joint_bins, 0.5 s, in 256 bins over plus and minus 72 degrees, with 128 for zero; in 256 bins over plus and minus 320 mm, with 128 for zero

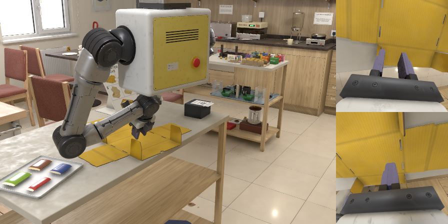R joints 67 51 -109 131 54 -69 87, 310 -187 107, 0 8 -100, 1 -100 -8, 0. L joints 22 17 -100 134 -11 -113 -82, 166 -4 104, 47 -10 -88, 0 -99 12, 32. Torso joints 752. Base. Camera -936 857 665, 69 -65 -32, -68 -73 0

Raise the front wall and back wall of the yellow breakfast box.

137 120 132 99 149 131 103 3 112 136 122 126 68 131 112 87 128 128 128 128
